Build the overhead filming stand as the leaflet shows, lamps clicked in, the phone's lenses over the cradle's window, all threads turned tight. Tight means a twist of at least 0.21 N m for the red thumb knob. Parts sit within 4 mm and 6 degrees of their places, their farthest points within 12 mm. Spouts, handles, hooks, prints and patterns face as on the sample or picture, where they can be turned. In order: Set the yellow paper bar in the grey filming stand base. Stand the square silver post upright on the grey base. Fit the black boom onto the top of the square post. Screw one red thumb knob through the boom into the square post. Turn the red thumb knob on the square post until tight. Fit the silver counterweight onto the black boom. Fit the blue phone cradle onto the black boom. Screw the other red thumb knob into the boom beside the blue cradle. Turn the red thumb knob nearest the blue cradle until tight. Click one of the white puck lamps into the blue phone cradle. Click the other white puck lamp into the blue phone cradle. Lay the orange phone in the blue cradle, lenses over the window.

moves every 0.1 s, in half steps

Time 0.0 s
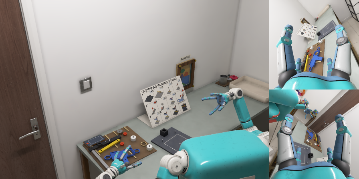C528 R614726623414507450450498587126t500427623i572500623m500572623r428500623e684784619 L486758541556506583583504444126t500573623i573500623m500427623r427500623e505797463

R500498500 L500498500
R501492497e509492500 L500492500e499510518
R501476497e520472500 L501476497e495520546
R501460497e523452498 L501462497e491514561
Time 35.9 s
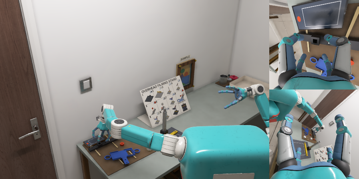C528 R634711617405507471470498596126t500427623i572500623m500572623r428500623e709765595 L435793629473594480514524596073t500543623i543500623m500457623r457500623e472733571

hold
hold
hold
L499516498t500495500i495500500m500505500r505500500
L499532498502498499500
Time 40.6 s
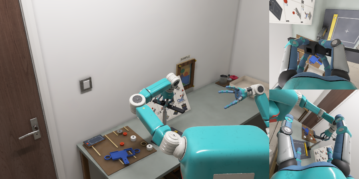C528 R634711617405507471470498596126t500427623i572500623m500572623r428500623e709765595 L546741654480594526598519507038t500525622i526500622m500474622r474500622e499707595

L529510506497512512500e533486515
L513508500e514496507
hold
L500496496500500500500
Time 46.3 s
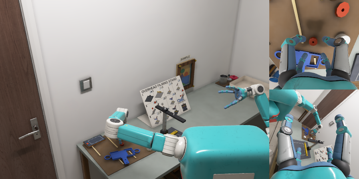C528 R634711617405507471470498596126t500427623i572500623m500572623r428500623e709765595 L472797631498600504522497597061t500537623i537500623m500462623r462500623e466723559

L492520497488490492500
L497508497
L499500498
L499496498500500500500
hold
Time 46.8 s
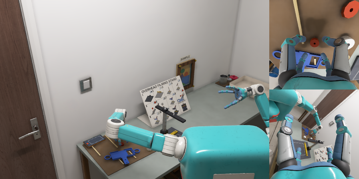C528 R634711617405507471470498595126t500427623i572500623m500572623r428500623e709765595 L471800631500600500519500598061t500537623i537500623m500462623r462500623e467725562

L500500500t500495500i495500500m500504501r504500501
L502510499502500499500i494500500
L501520497504500498500t500494500m500505500r505500500
L501524497t500494500i494500500m500506500r505500500
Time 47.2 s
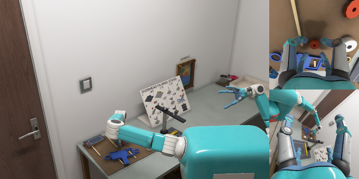C528 R634711617405507471470498595126t500427623i572500623m500572623r428500623e709765595 L471803631501600501519499598051t500531623i532500623m500467623r466500623e467726562

L502522499t500494500i494500500m500506500r506500500
L502516499t500494500i494500500m500505500r505500500
L499508498t500494500i494500500m500506500r505500500
L499502498t500494500i494500500m500506500r506500500
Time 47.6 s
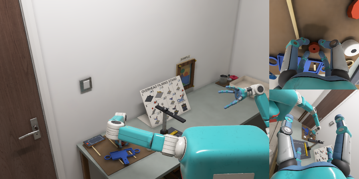C528 R634711617405507471470498595126t500427623i572500623m500572623r428500623e709765595 L471806631501600501519499598037t500523623i525500624m500473623r472500623e467728562

Lt500494500i494500500m500506500r505500500
Lt500494500i494500500m500506500r506500500
Lt500494500i494500500m500506500r506500500
Lt500494500i494500500m500506500r506500500
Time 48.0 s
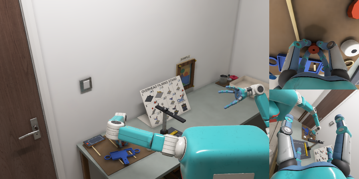C528 R634711617405507471470498595126t500427623i572500623m500572623r428500623e709765595 L471807631501600501519499598026t500517624i519500624m500478624r479500623e468728562

Lt500500499i499500499m500501499r506500499
Lr504500500
Lt500484492i478500488m500523489r520500490
Lt500472482i462500473m500538474r534500475
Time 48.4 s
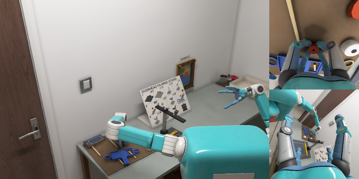C528 R634711617405507471470498595126t500427623i572500623m500572623r428500623e709765595 L471807631501600501519499598022t500516623i518500623m500480623r482500623e467728562

Lt500473483i463500473m500537474r534500474
hold
hold
L499476498
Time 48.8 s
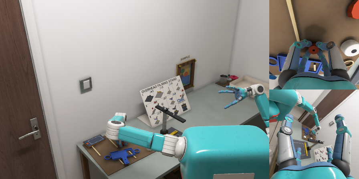C528 R634711617405507471470498595126t500427623i572500623m500572623r428500623e709765595 L471806631501600501519499598021t500515623i517500623m500480623r482500623e467728562

L502454499503496501500
L514442502508486503500
L525442506511476506500
L535440510516470506500
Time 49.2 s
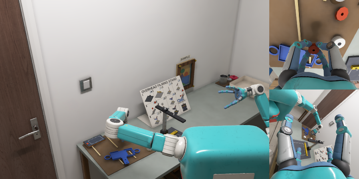C528 R634711617405507471470498595126t500427623i572500623m500572623r428500623e709765595 L475794632498600507506493600021t500515623i517500623m500480623r482500623e467723559

L547438511515468504500
L556438516513466500500
L559438519512466497500
L564440519509466496500
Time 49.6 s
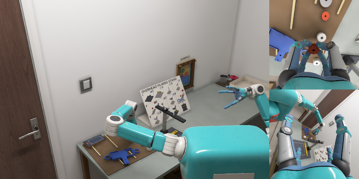C528 R634711617405507471470498595126t500427623i572500623m500572623r428500623e709765595 L487781636495599516481483597021t500515623i517500623m500480623r482500623e467719559

L568440519508464494500e514482526
L572440522507464492500
L570440523505466491500
L570440523502464490500
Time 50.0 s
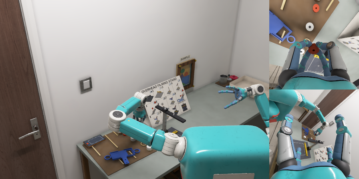C528 R634711617405507471470498595126t500427623i572500623m500572623r428500623e709765596 L503768641496598519455481587021t500515623i517500623m500480623r482500623e471716566

L572440522502464490500
L572442522504466489500
L572442522502466490500
L571444520501464488500
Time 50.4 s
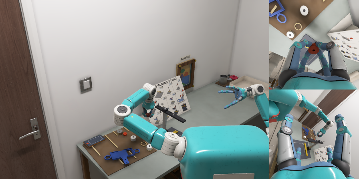C528 R634711617405507471470498595126t500427623i572500623m500572623r428500623e709765596 L519756646499598519432485572021t500515623i517500623m500480623r482500623e477713576

L572446522499464489500
L569450521498466490500
L569452521496466491500
L564460519492466493500
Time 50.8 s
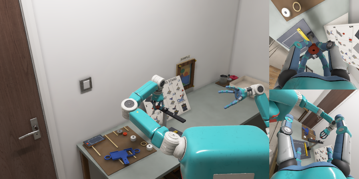C528 R634711617405507471470498596126t500427623i572500623m500572623r428500623e709765596 L534745651501599516415493552021t500515623i517500623m500480623r482500623e488710587

L559470519489466494500
L549484515487470495500
L538494511488472497500
L525502506490478498500
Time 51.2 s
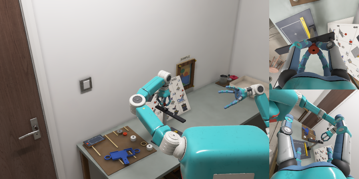C528 R634711617405507471470498596126t500427623i572500623m500572623r428500623e709765596 L544743654502600506405500532021t500515623i517500623m500480623r482500623e499708595

L515506504493486499500i465500474m501536474r534500474
L507504501496494500500m501536474
Lm501536474
Lm501536474
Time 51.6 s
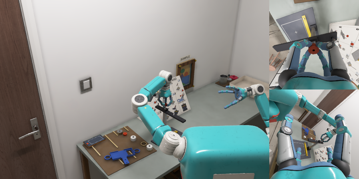C528 R634711617405507471470498595126t500427623i572500623m500572623r428500623e709765596 L546744655502600503404501527021t500515623i517500623m500480623r482500623e502709597

L498498496i465500475m501536474
Lm501536474
Lm502536474
L502500499498500501500m502536474
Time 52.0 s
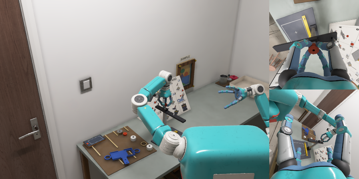C528 R634711617405507471470498595126t500427623i572500623m500572623r428500623e709765596 L545745655502600503404501527021t500515623i517500623m500480623r483500623e502709597

L503504501496500502500m502536474
L503506501m502536474
L502506499m502536474
L501508497m502536475
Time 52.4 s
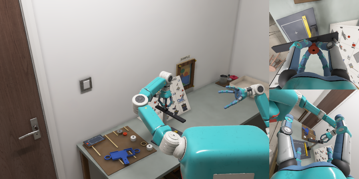C528 R634711617405507471470498595126t500427623i572500623m500572623r428500623e709765596 L546747655501600502404501528021t500515623i517500623m500480623r483500623e503709598

L499508498m502536475
L499508498m502536475
L499508498501504502500m502536475
L499504498501526502500m502536475
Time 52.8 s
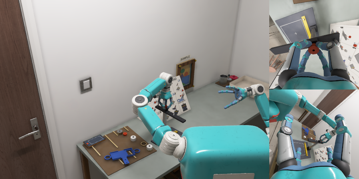C528 R634711617405507471470498595126t500427623i572500623m500572623r428500623e709765596 L546748655501600502404500529021t500515623i517500623m500480623r483500622e503710598

L500502500500554500500t501472480i461500469m502539469r537500469
L500502500498580501500t501469477i459500464m502542464r540500464
L500502500499598503500t501467473i456500459m501544459r542500459
L500502500499608503500m502544459
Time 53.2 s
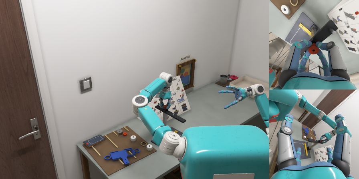C528 R634711617405507471470498595126t500427623i572500623m500572623r428500623e709765596 L546748656501600502442499581021t500515622i517500623m500481623r483500622e503711598

L502502499499610503500m502544459
L502502499501608502500t501467474m502544459
L502502499501608502500m502544459
L502502499499610503500t501467474m502544459
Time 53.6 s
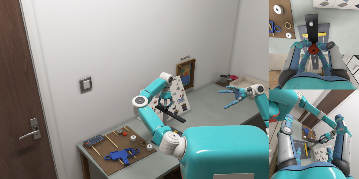C528 R634711617405507471470498595126t500427623i572500623m500572623r428500623e709765596 L546748656501600502519497598021t500515622i517500623m500481623r483500622e503712599

L502502499499610503500t501467474m502544460
L501502497499610503500t501467474m502544460
L501502497499610503500t501467474m502544460
L501502497498608501500t501467474m502544459
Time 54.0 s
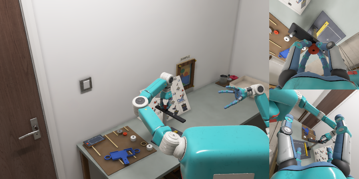C528 R634711617405507471470498595126t500427623i572500623m500572623r428500623e709765596 L547749656501600502585498553021t500515622i517500623m500481623r483500622e504713599

L501502497498608501500t501467474m502544459
L500502496501608502500t501467474m502544459
L500502496501610502500t501467474m502544460
L498502496499610503500t501467474m502544459
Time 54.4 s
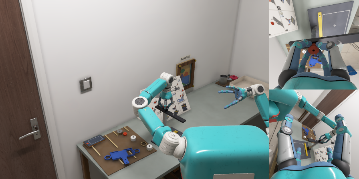C528 R634711617405507471470498595126t500427623i572500623m500572623r428500623e709765596 L547749655501600502597500474021t500515622i517500623m500481623r483500622e503714599

L499502498499610503500t501467474m502544459
L499502498498608501500t501467474m502544459
L498502496498608501500t501467474m502544459
L498502496499610503500t501467474m502544459
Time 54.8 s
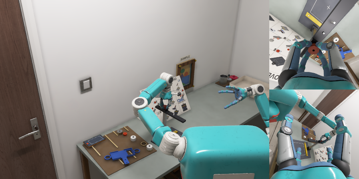C528 R634711617405507471470498595126t500427623i572500623m500572623r428500623e709765596 L547749655501600502548501412021t500515622i517500623m500481623r483500622e503715599

L498502496499610503500t501467474m502544459
L498502496499610503500t501467474m502544459
L497502499499606503500t501467474m502544459
L497502499498592501500t501468474m502544459
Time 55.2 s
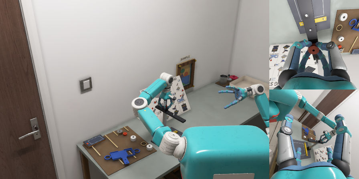C528 R634711617405507471470498595126t500427623i572500623m500572623r428500623e709765596 L546749655501600502471502404021t500515622i517500623m500481623r483500622e503715599

L499502498500570500500t501467474m502544459
L499502498500540500500t501467474m502544459
Lt501467474m502544459
Lt501468474m502544459
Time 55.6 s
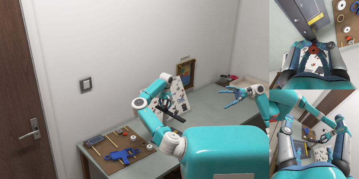C528 R634711617405507471470498595126t500427623i572500623m500572623r428500623e709765596 L546749655501600502448502414021t500515622i517500623m500481623r483500622e503716599

Lt501468474m502544459
Lt501474482i463500472m502537472r535500472
L502500499500498500500t500490495i485500493m501515493r514500493
L502498499500496500500t500501500i501500500m500499500r499500500
L503496501500496500500t500502500i502500500m500498500r498500500
L503496501500490500500t500503500i502500500m500498500r498500500
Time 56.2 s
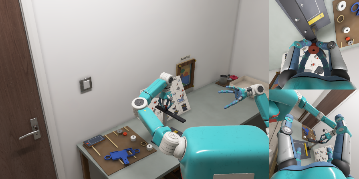C528 R634711617405507471470498595126t500427623i572500623m500572623r428500623e709765596 L547748655501600502450502413025t500517623i519500623m500478623r480500623e503715599

L500496500500470500500t500503500i503500500m500497500r497500500
L499496498500448500500t500510500i508500500m500493500r492500500e498484495
L499496498502424499500t500508500m500495500r494500500e498476495
L499496498501406497500i505500500m500497500
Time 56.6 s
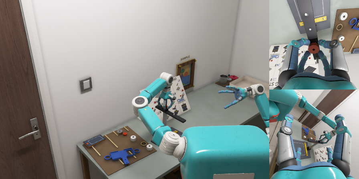C528 R634711617405507471470498595126t500427623i572500623m500572623r428500623e709765596 L547748655500600502486502401039t500525623i525500623m500473623r475500623e503712599

L501498497501400497500
L499498498501398497500
L501496497501396497500r499500500
L501496497499398498500
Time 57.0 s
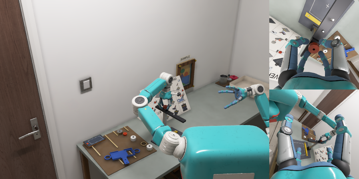C528 R634711617405507471470498595126t500427623i572500623m500572623r428500623e709765595 L547748655501600502559501419041t500527623i527500623m500473623r473500623e503712598

L499498498500396500500
L499498498502398499500
L501496497501398497500e498490496
L501496497501398497500
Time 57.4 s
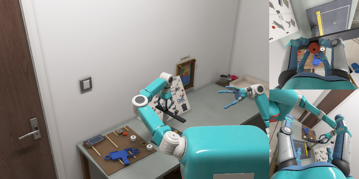C528 R634711617405507471470498595126t500427623i572500623m500572623r428500623e709765596 L547748655501600502599499485041t500527623i527500623m500473623r473500623e503710598

L499496498502398499500
L499498498501396497500
L499498498501398497500
L499496498500398500500
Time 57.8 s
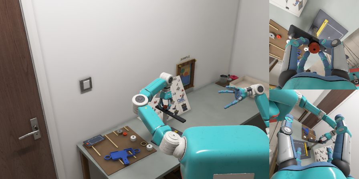C528 R634711617405507471470498595126t500427623i572500623m500572623r428500623e709765596 L547749655501600502581498558041t500527623i527500623m500473623r473500623e503709598

L501496497500398500500
L501496497501398497500
L499498498501396497500
L499498498501398497500
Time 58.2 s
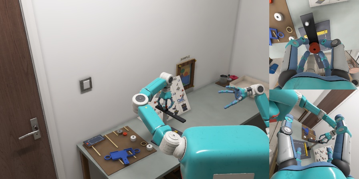C528 R634711617405507471470498595126t500427623i572500623m500572623r428500623e709765596 L547748655501600502517498599041t500527623i527500623m500473623r473500623e503708597

L502498499501398497500e501488497
L501496497500396500500
L499496498500398500500
L499498498501398497500
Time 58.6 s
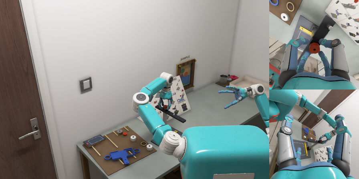C528 R634711617405507471470498595126t500427623i572500623m500572623r428500623e709765596 L547748655500600502443499582041t500527623i527500623m500473623r473500623e503706597

L499496498501396497500
L501496497501400497500
L501496497500416500500
L499498498500434500500
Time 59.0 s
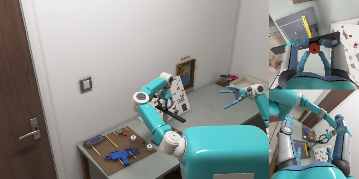C528 R634711617405507471470498595126t500427623i572500623m500572623r428500623e709765596 L547748655501600502403500523041t500527623i527500623m500473623r473500623e503705597

L499498498500464500500
L499498498500488500500
hold
hold
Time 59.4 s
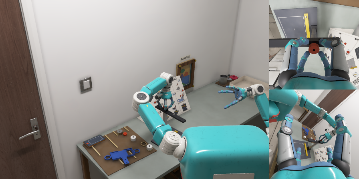C528 R634711617405507471470498595126t500427623i572500623m500572623r428500623e709765596 L547748655500600502400500506041t500527623i527500623m500473623r473500623e504704597

L501496497
hold
L501496497500502500500t500492500i491500500m500508500r508500500
L499498498500506500500t500489500i488500500m500512500r511500500
L499498498500520500500t500489500r511500500
L499498498500540500500t500492496i486500494m500514494r513500495
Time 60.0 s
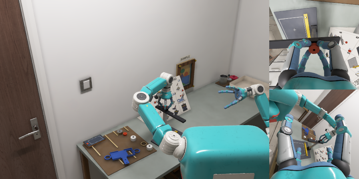C528 R634711617405507471470498595126t500427623i572500623m500572623r428500623e709765596 L547748655501600502401500514026t500519624i519500624m500480624r479500624e504705597

L501500497500566500500t500480487i471500480m500530480r529500481
L501500497500588500500t500471478i460500465m500540465r539500466
L499500498501598502500t500475483i465500472m500535472r535500473
L499498498501602502500t500479486i469500477m500532477r531500478
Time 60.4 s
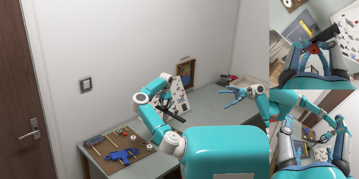C528 R634711617405507471470498595126t500427623i572500623m500572623r428500623e709765596 L547749655501600502426499568022t500517622i517500622m500482622r482500622e503706597

L501498497499604503500t500479486
L502498499499604503500
L502498499501604502500i468500477
L499498498501604502500
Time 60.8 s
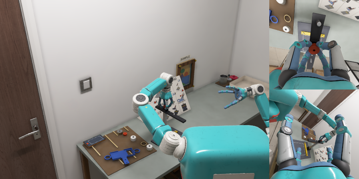C528 R634711617405507471470498595126t500427623i572500623m500572623r428500623e709765596 L547749655501600502496498600022t500517621i517500622m500482622r482500622e503708597

L499498498499604503500
L499500498499604503500
L499498498500602500500
L499498498500602500500t500477485i467500474m500534474r533500475
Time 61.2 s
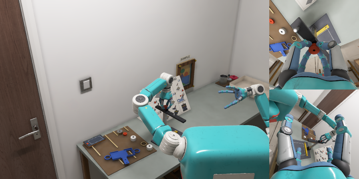C528 R634711617405507471470498595126t500427623i572500623m500572623r428500623e709765596 L547749655501600502568498573022t500517621i517500622m500482622r482500622e503710598

L499498498501604502500i467500475m500533475r533500476
L501498497499604503500t500478487i468500477m500532477r532500478
L501498497499604503500e500502500
L499498498500604500500
